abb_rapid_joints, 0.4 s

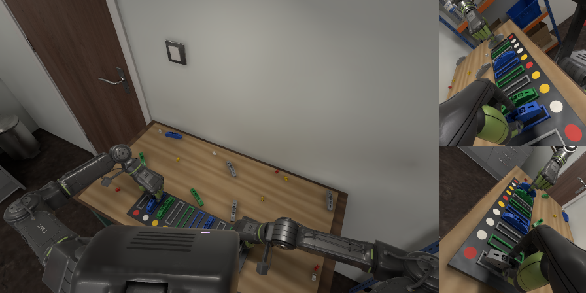R joints 85 48 -105 133 64 -39 13, 307 -38 68, 3 6 -100, 18 98 6, 4, tips 16 33 124, 17 58 125, 7 45 63, -10 43 56, -22 42 51. L joints 37 74 -43 101 115 -79 -79, 361 323 68, -2 -4 -100, 10 99 -4, 3, tips 16 -34 124, 16 -59 125, 6 -45 63, -10 -43 56, -22 -42 51. Torso joints 389. Base. Camera 8 -79 883, 63 23 -74, 33 -94 -1
T_ROB_R: MoveAbsJ [84.6,47.5,-105.4,133.2,64.2,-38.8,13.1], vmax, fine, tool0;
T_ROB_R: g_MoveTo 3.6;
T_ROB_R: Set_thumb [15.9,32.8,123.6];
T_ROB_R: Set_index [17.2,58.2,125.3];
T_ROB_R: Set_middle [6.8,44.6,62.6];
T_ROB_R: Set_ring [-10.4,42.9,55.7];
T_ROB_R: Set_little [-22.1,41.9,51.0];
T_ROB_L: MoveAbsJ [36.5,74.2,-42.6,101.1,115.2,-79.2,-78.6], vmax, fine, tool0;
T_ROB_L: g_MoveTo 3.3;
T_ROB_L: Set_thumb [15.8,-33.7,124.0];
T_ROB_L: Set_index [16.4,-59.1,125.3];
T_ROB_L: Set_middle [6.3,-44.9,63.1];
T_ROB_L: Set_ring [-10.5,-43.1,55.6];
T_ROB_L: Set_little [-22.2,-41.7,50.7];
Set_torso [389.2];
Set_base [0.0,0.0,0.0];

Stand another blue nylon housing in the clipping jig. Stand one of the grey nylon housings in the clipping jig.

T_ROB_R: MoveAbsJ [80.8,47.6,-104.8,134.3,55.4,-40.5,19.1], vmax, fine, tool0;
T_ROB_R: g_MoveTo 0.0;
T_ROB_R: Set_thumb [18.2,47.9,118.5];
T_ROB_R: Set_index [19.0,42.3,119.3];
T_ROB_R: Set_ring [-10.7,42.4,55.8];
T_ROB_R: Set_little [-21.7,41.9,51.2];
T_ROB_L: MoveAbsJ [34.5,74.5,-42.6,100.4,116.0,-77.4,-82.3], vmax, fine, tool0;
T_ROB_L: g_MoveTo 0.0;
T_ROB_L: Set_thumb [18.1,-49.7,118.9];
T_ROB_L: Set_index [18.7,-43.2,119.4];
T_ROB_L: Set_middle [6.3,-44.9,62.9];
T_ROB_L: Set_ring [-10.7,-43.3,55.6];
T_ROB_L: Set_little [-21.8,-41.7,50.6];
